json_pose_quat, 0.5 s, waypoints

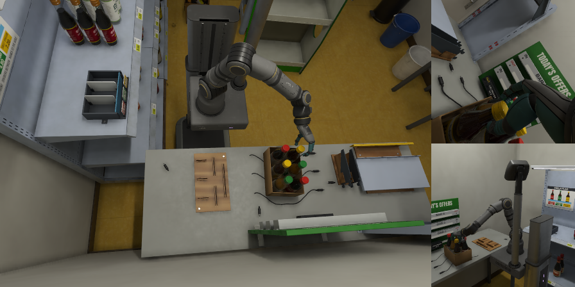R 353 370 194, 40 -8 -91, 87 35 35, 48, tips 12 9 105, 17 70 105, 3 70 105. Base. Camera 650 -109 1098, -34 11 -93, 7 99 9
{"arm": {"position": [0.353, 0.370, 0.194], "rotation": [0.192, 0.564, 0.799, 0.082], "gripper": 0.048, "thumb": [0.012, 0.009, 0.105], "index": [0.017, 0.070, 0.105], "middle": [0.003, 0.070, 0.105]}, "base": [0.000, 0.000, 0.000]}

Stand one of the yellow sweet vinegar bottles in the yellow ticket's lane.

{"arm": {"position": [0.353, 0.370, 0.189], "gripper": 0.043, "thumb": [0.013, 0.015, 0.105], "index": [0.017, 0.064, 0.105], "middle": [0.003, 0.064, 0.105]}}
